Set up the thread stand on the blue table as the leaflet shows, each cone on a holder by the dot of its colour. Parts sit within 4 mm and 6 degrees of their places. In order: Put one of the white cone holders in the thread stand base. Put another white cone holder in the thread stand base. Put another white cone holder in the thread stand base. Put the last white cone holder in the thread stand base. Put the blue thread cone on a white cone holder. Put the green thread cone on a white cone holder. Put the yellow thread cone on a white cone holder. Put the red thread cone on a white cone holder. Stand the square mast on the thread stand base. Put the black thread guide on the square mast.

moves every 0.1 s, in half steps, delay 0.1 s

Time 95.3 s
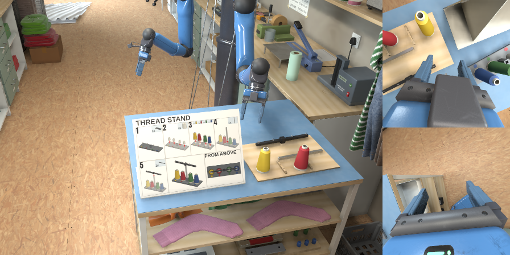C534 R424733735471591471482524595094e493719798 L568714571487589457404500530064e572700666

L545504414497492500500
L535506410497494500500
L524510410497494500500
L516512413497494500500
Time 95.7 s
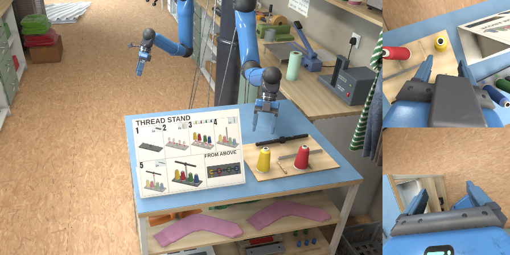C534 R424733735471591471482524595094e493719798 L576715551488589455403500525064e575687653

L507514432
L499516453499498499500
L496512476
hold
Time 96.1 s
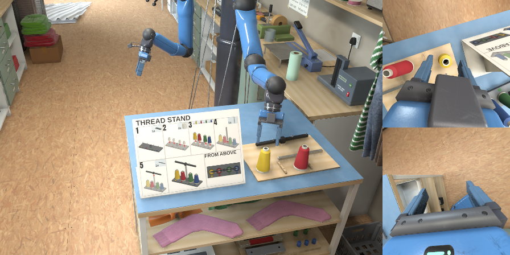C534 R424733735471591471482524595094e493719798 L577719540490589455403500523064e576676645

L496500499
hold
hold
L500500500
hold
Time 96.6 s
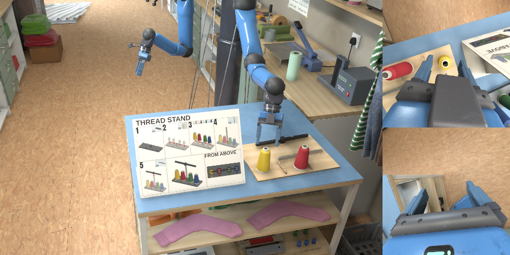C534 R424733735471591471482524595094e493719798 L577719539490588454403500523064e576676645

hold
L500516500
L500536500
L499550499
L499556499
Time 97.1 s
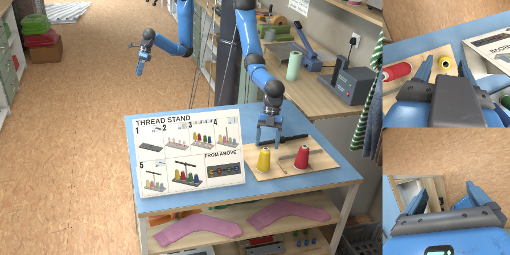C534 R423733735471591471482524595094e493719798 L577726539490588454403500523064e576677645

L500548500
L500534500499498501500
L500518500
L501506501500500500500
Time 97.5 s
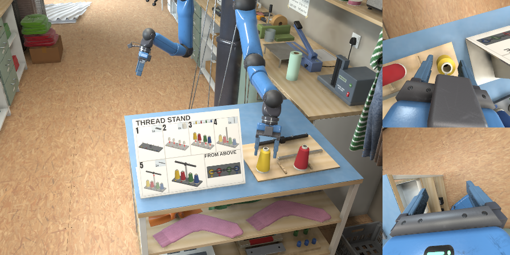C534 R424733735471591471482524595094e493719798 L577734539490588454402500522064e576677645

hold
hold
hold
L499500501500500500460
L499500501500500500460
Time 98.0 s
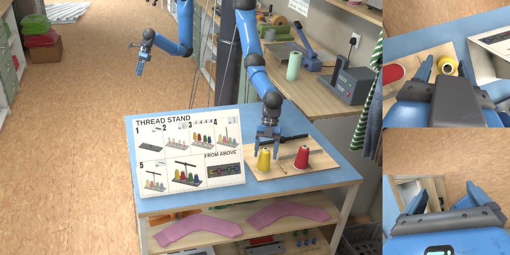C534 R424733735471591471482524595094e493719798 L577734539490588454403500522064e576677645

L500500500500500500460
L500498500500500500460
L500498500500500500460
L500498500500500500490
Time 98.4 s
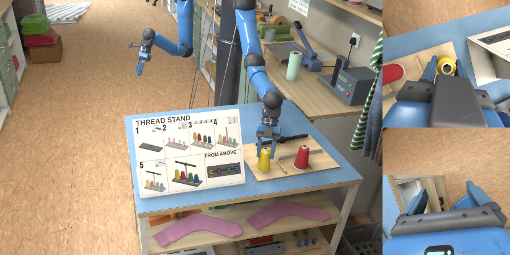C534 R424733735471591471482524595094e493719798 L577734539490588454403500522044e576677645

L501486501500500500490
L501464504499500499490
L500440514496500499500
L495424532496500499500
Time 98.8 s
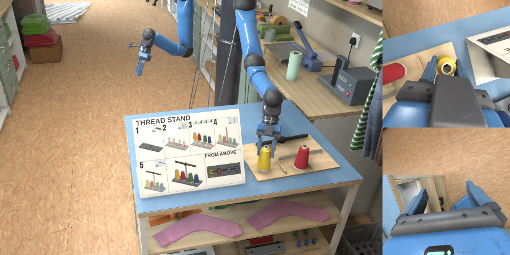C534 R424733735471591471482524595094e493719798 L577729540490588454403501522044e575680648

L491422551494500497500
L483428566494502497500
L476438579493502498500
L467446584492502497500
